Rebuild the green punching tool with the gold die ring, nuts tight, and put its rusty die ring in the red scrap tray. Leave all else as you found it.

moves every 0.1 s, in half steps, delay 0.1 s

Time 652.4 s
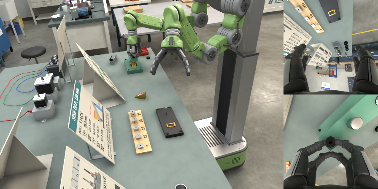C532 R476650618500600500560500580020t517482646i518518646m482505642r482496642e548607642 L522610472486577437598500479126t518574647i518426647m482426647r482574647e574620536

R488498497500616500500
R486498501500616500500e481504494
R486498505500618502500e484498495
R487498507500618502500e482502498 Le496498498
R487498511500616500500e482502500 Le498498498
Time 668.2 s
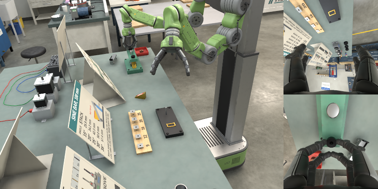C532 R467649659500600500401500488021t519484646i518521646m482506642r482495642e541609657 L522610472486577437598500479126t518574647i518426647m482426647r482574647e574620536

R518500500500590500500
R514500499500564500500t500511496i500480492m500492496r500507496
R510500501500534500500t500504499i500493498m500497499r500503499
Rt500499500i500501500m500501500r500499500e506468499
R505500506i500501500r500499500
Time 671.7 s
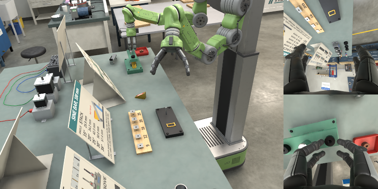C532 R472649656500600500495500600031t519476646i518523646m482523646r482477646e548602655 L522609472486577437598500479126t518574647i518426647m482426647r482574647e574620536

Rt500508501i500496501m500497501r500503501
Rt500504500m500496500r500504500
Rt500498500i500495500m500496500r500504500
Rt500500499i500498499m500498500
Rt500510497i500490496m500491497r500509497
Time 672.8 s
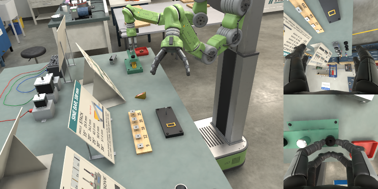C532 R472649656500600500485500599021t519481646i518518646m482506642r482494642e548601655 L522609472486577437598500479126t518574647i518426647m482426647r482574647e574620536

R501498494500554500500t500535480i500455470m500469478r500531478
R499498488502584502500t500536480i500454470
R495498486502606502500
R491498489500616502500t500535481i500455471m500470479r500530479
R487498491500618500500t500534481i500456472m500471480r500529480
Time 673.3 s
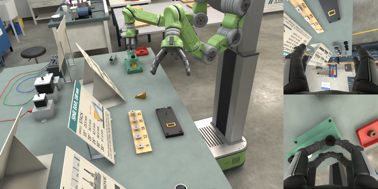C532 R472649653500600500542500591020t518482646i518517646m482505641r482495641e547605654 L522609472486577437598500479126t518574647i518426647m482426647r482574647e574620536

R484498495500620500500t500533482i500457473m500472481r500528481
R484498499500620502500e480510496
R482498504502620502500t501532483i500458474m500473482r500527482e478506498 Le498498500
R483498508500620500500e476504500 Le498496500
R485498513500620500500e480500502 Le498496500
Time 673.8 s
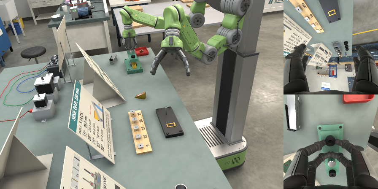C532 R467650650500600500600500503020t517482646i518518646m482505641r482495641e542609653 L522610471486577437598500479126t518574647i518426647m482426647r482574647e574620536

R487498517500620500500
R492498521502620500500e486500505
R494498523502620500500i499459475m500474483r500526483e490496505
R500498524500620500500e491502507 Le496498498
R504498524500620500500e495502508
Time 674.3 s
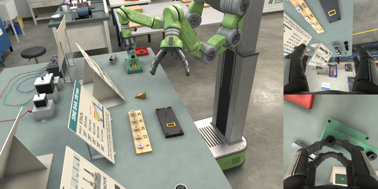C532 R463650653500600500546500411020t518482646i518518646m482505641r482495641e537609654 L522610472486577437598500478126t518574647i518426647m482426647r482574647e575619536

R508498523500620500500e501498506
R514498521502618500500t501530484i499459475m500475484r500525484e505498506
R518498519500618500500t501529485i499459476e507500505
R520498516500620500500i498459476m500476485r500524485e507502505
R523498512500620498500t501527486i498460477m500477486r500523486e508498503 Le494504497
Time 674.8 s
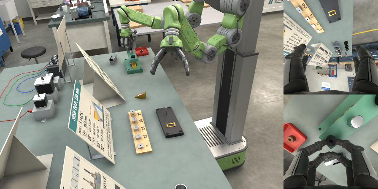C532 R463650658499600500441500420020t518483646i518519646m482505641r482495641e538609656 L522609472486577437598500478126t518574647i518426647m482426647r482574647e575619536

R525498506500618500500t501527487i498461478r500522487e512500503
R524498502500618500500t501526487i498461479m500478487e512502501
R524498498500614500500i498462479m500479487r500521487e510500499
R518498494498594500500t500525488i498463480m500479488r500521488e508500499
R512498495498566500500t500519492i498471487m500484492r500516492e504502500
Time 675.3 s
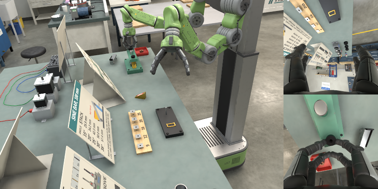C532 R468650661500600501402499518020t519483646i518519646m482505641r482495641e543610657 L522609472486577437598500479126t518574647i518426647m482426647r482574647e574620536

R508498495500536500500t500507498i499490497m500494498r500506498
Rt501500500i500501500m500500499r500500499
R500498500500500498500t500499500i500501500m500501500r500499500
R500498500500496498500t500501499i500499500m500499499r500501499
R502500500500494500500t500501499i500499499m500499499r500501499
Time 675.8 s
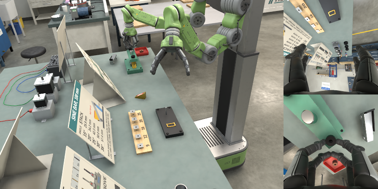C532 R470649660500600501412500547025t518480647i518521647m482507642r482493642e543610657 L522609472486577437598500479126t518574647i518426647m482426647r482574647e574620536

R502500500500490500500t500498499i500503500m500502500r500498500
R498494502498472500500t500493499i500508499m500513502r500487502
R494490503500448500500t500491500i500508500m500515504r500485504
R490490503500418500500t500496501i500504500m500514504r500486504
R486492501500396500500i500499500m500509502r500491502
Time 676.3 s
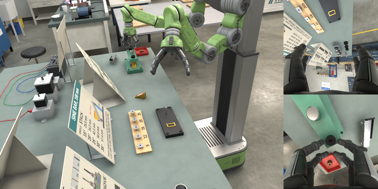C532 R469649660500600500404500526036t518474646i518527646m482516644r482484644e543608657 L522609472486577437598500479126t518574647i518426647m482426647r482574647e574620536

R484494497500386500500t500502500i500498500m500505501r500495501
R485498493500384500500e490470497 Le498502500
R487498489500384500500
R491498487500384500500
R495498484498382500500m500501500
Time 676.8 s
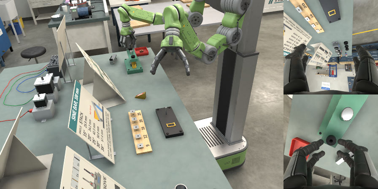C532 R464648659500600501429501429036t518474646i518526647m482525646r482475646e540600656 L522609472486577437598500479126t518574647i518426647m482426647r482574647e574620536

R497498484498382500500
R500498482500384502500
R504498482500384502500e501502492
R511498483500384500500e503508494
R513500487500384500500e505504493
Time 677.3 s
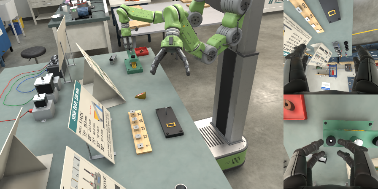C532 R463648654500600500532500405036t518474646i518526647m482526646r482475646e540597655 L522609472486577437598500479126t518574647i518426647m482426647r482574647e574620536

R515498489500384500500e510504495
R519498490500384500500e510506495
R522500494500382500500e512508497
R520498500500382500500e512508499
R520498504502384500500e510506501
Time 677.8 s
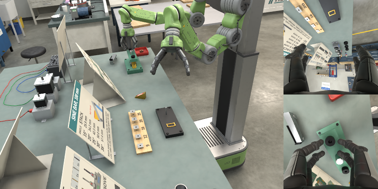C532 R467648651500600500599500487036t518474646i518526647m482526646r482475646e543599653 L522609472486577437598500479126t518574647i518426647m482426647r482574647e574620536

R519498506500384500500e510506501
R517500511500382498500e508506503
R515500515500382500500e506506503
R512502517500384500500e505508506
R508504517500388500500t500501500i500498500m500498500r500501500e503506506
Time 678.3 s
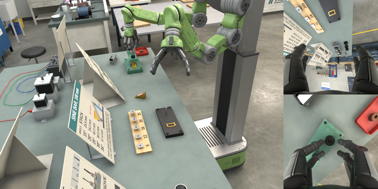C532 R471648653500600500556500583036t518474646i518526647m482526646r482475646e547601654 L522609472486577437598500479126t518574647i518426647m482426647r482574647e574620536

R505506514500408500500t500505499i500492498m500492498r500508498e500500504
R503506510500434500500t500502500i500498500m500498500r500502500e498496502
R503504506500464500500t500504500i500496500m500496500r500504500
R502500502500488500500t500504501i500497501m500497501r500503501
hold
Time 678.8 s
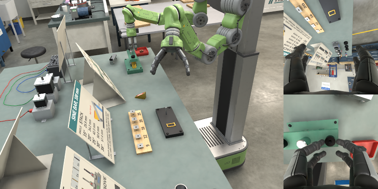C532 R472650656500600500486500599029t518478646i518522646m482522646r482479646e548601655 L522609472486577437598500479126t518574647i518426647m482426647r482574647e574620536

R502498502t500499500i500496500m500496500r500504500
Rt500503499i500497499
Rt500520492i500474489m500476489r500524489
Rt500536481i500456472m500458472r500542472
Rt500543472i500448458m500453461r500546461
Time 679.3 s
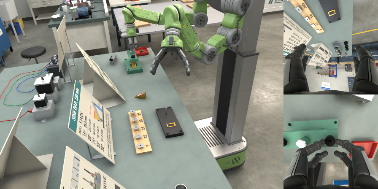C532 R472650656500600500485500599022t518480647i518518646m482513645r482488645e548601655 L522609472486577437598500479126t518574647i518426647m482426647r482574647e574620536

Rt500540474i500450461m500464471r500536471
Rt501539475i500450462m500465473r500535473
Rt501538477i500450464m500466474r500535474
hold
R500498502500504500500i500451464
R500498498500524500500t500537478i500451465m500466475r500534475
R497498494500552502500i500452466m500467476r500533475
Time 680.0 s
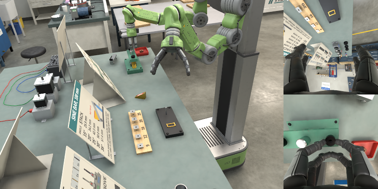C532 R472650656500600500486500599019t519482646i518518646m482505641r482496641e548601655 L522609472486577437598500479126t518574647i518426647m482426647r482574647e574620536

R495498490500582502500t500536479i500453467r500532476
R493498487500606500500t500535480i500454468m500468477r500532477
R489498487500618500500i500454469m500469478r500531478
R487498491502620502500
R484498495502620502500t500534481i500455470
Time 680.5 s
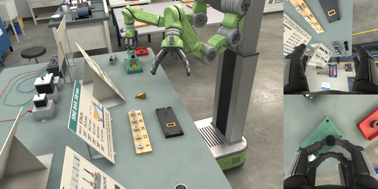C532 R471650652500600500561500580019t518482646i518518646m482505641r482496641e546605654 L522609471486577437598500479126t518574647i518426647m482426647r482574647e574620536

R482498500500620502500m500470479r500530478
R482498504500620502500e476508500
R483498510500620500500e480498502
R485498513500620500500e478502504 Le498498498
R487498517500620502500e484502503
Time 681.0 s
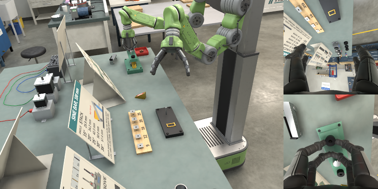C532 R466650650500600500598500481019t517482646i518518646m482505641r482496641e540609653 L522610471486577437598500479126t518574647i518426647m482426647r482574647e574620536

R492498521500620502500e484502505 Le498498500
R496498522500620500500e485502507 Le498496500
R500498524500620500500t502533482i500455471r500530480e489500507
R504498524500620500500e493500507 Le498498500
R508498523500620500500e499498506
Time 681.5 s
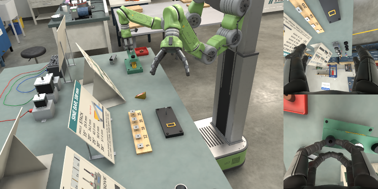C532 R462650654500600500526500403020t517482646i518518646m482505641r482496641e537609655 L521610472486577437598500479126t518574647i518426647m482426647r482574647e574620536

R514498523500620500500e503498506
R518498519500620500500i499455471m500471480r500529479e507500505
R521498514500620498500t501530484i499456472m500472482r500528481e508502505
R523498510500620498500i499457473m500473482r500527481e508500503 Le494502497
R525498506500618500500t500529485i499458474m500474483r500526482e512502501
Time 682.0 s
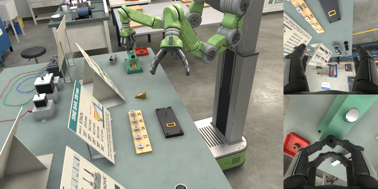C532 R464650659499600500424500435020t518483646i518519646m482505641r482496641e539609657 L522609472486577437598500478126t518574647i518426647m482426647r482574647e575619536

R524498502500618500500t500528486i499458475r500525483e512502501
R524498498500614498500i499459475m500475484r500525484e510500499
R520498494500594498500e508502497
R511498493500568500500t501521491i499468484m500481489r500519489e504506498
R508498495498536500500t500507497i500488496m500493497r500507497
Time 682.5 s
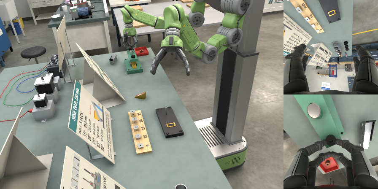C532 R469650660500600501406500533019t518483646i518518646m482505641r482496642e543610657 L522609472486577437598500478126t518574647i518426647m482426647r482574647e575620536

R504498498498510500500t500500499i500501500m500500501r500500501
Rt500499500i500501500m500501500r500499500
R502498498500496500500t500501500i500499500m500499499r500501499
R502498500500496500500t500501500i500499500m500499499r500500499
R500498500500492500500t500498500i500503500m500503500r500497500
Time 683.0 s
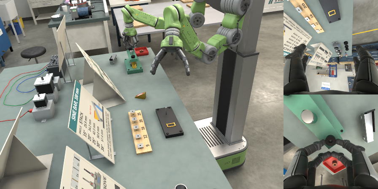C532 R470650660500600500412500547024t518480647i518521647m482507642r482494643e543611657 L522609472486577437598500479126t518574647i518426647m482426647r482574647e574620536

R498494500500472500500t500492499i500507499m500512502r500487502
R494490503500448500500t501491499i500508499m500515503r500485503
R488490503500418500500t501495500i500504500m500513503r500486503
R486490501500394500500t500500501i500500501m500509502r500491502
R486494497500386500500i500498500
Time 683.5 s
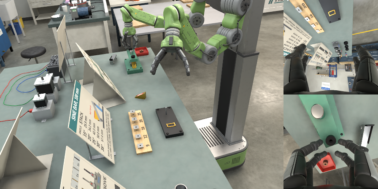C532 R468648660500600500400500509039t519472646i518527646m482520645r482480645e542608657 L522609472486577437598500479126t518574647i518426647m482426647r482574647e574620536

R485496493500384500500t500502500m500503501r500497501e490468497 Le498502500
R487498491500384500500i500499500
R489498487500384502500
R495500484500384502500
R499498484500384500500
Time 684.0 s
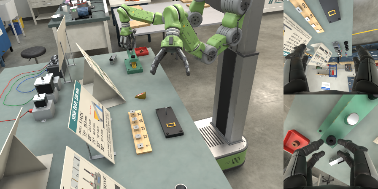C532 R463648658500600500447500415035t519474646i518526647m482525646r482475647e539600656 L522609472486577437598500479126t518574647i518426647m482426647r482574647e574620536

R503498484500382500500
R504496482500382500500e499496492
R509498483500384500500e503502492
R511498485500384500500e505504493
R515500489500384500500e510504495
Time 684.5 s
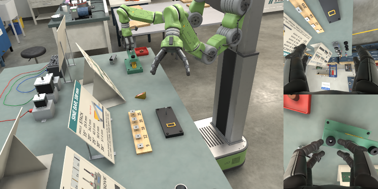C532 R463648653500600500552500415035t519474646i518526647m482525646r482475647e540598654 L522609472486577437598500479126t518574647i518426647m482426647r482574647e574620536

R519500490500384500500e512504497
R520498494500384500500e514504497
R520498500500382500500e512508499
R520498504500382500500e512510501
R521500508500384500500e512510503
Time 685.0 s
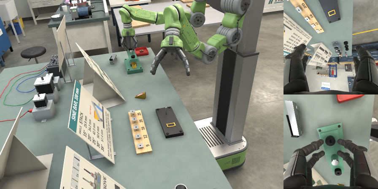C532 R468648651500600500600500509035t519474646i518526647m482525646r482475647e544599653 L522609472486577437598500479126t518574647i518426647m482426647r482574647e574620536

R517498511500384500500e508508503
R515500513500384498500e506506503
R512502517502382500500e504506504
R508506517500386500500i500499500r500501500e503504506
R505508514500408498500t500505499i500492498m500493498r500508498e500500504
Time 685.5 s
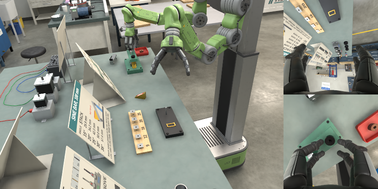C532 R472648654500600500537500593035t519474646i518526647m482525646r482475647e548601654 L522609472486577437598500478126t518574647i518426647m482426647r482574647e574620536

R503508512500434500500t500502500i500497500m500498500r500502500
R503504508500464500500t500507500i500495500m500493500r500504500
R502500502t500504501i500497501m500497501r500503501
Rt500499500i500496500m500496500
Ri500495500m500496500r500504500
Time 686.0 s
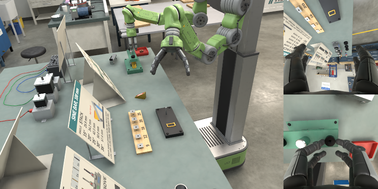C532 R472650656500600500485500599025t519479647i518520647m482520646r482479646e548601655 L522609472486577437598500479126t518574647i518426647m482426647r482574647e574620536

Rt500510497i500488496m500489496r500511496
Rt500527489i500466482m500468483r500532483
Rt500540477i500451463m500455465r500546465
Rt500542473i500448457m500461467r500540466
Ri500448458m500463470r500538470
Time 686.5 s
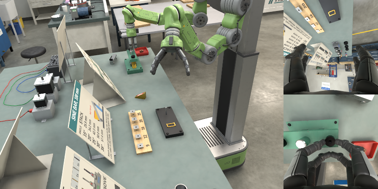C532 R472650656500600500485500599020t519481646i518517646m482505640r482495641e548601655 L522609472486577437598500479126t518574647i518426647m482426647r482574647e574620536

Rt500540475m500464472r500537471
hold
Rt500539475i500448459
R502498502500504502500t500539476i500449461m500464472r500536471
R502498498500524502500t500538477i500450462m500465473r500535472
R501496494500552500500
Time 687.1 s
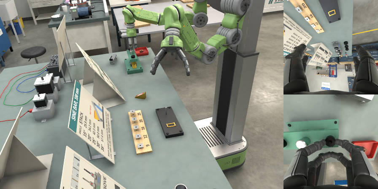C532 R472650656500600500488500599020t519482646i518517646m482505640r482496641e548601655 L522609472486577437598500479126t518574647i518426647m482426647r482574647e574620536

R499498490500582500500
R497498486500606500500m500466474r500534474
R493498487500616500500i500450463
R489498489500620502500t500537478
R487498493500620502500
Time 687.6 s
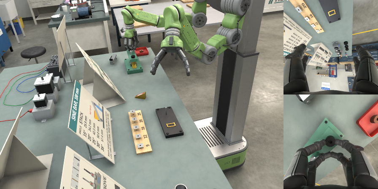C532 R471650652500600500569500572020t518482646i518518646m482505641r482495641e546605654 L522609472486577437598500479126t518574647i518426647m482426647r482574647e574620536

R486498497500618500500
R484498501500618500500e478506498
R484498505500620502500e478504500 Le498498500
R485498509500620502500e482502502
R487498513500620500500e480500504 Le498498500
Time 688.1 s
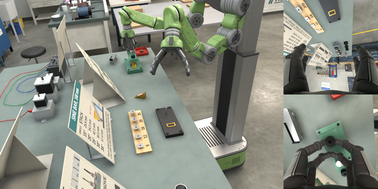C532 R466650650500600500595500469020t518482646i518518646m482505641r482495641e541609653 L522610472486577437598500479126t518574647i518426647m482426647r482574647e574620536

R489498517500620500500
R494498521500618500500e486502505
R498498522500618500500e491494507
R502498522500620500500i500451464m500466475e495496507
R506498524502620500500e499500506
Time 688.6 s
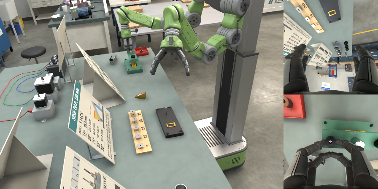C532 R462650654500600500514500401020t518482646i518518646m482505641r482495641e537609655 L522610472486577437598500479126t518574647i518426647m482426647r482574647e574620536

R510498521502618500500e503500506
R514498519500618500500t501536479i499451465m500467475r500533475e505502506
R518498517500618500500e507502505
R521498514500618500500t500535480i499452467m500468476r500532476e508502505
R523498510500618500500e512500503
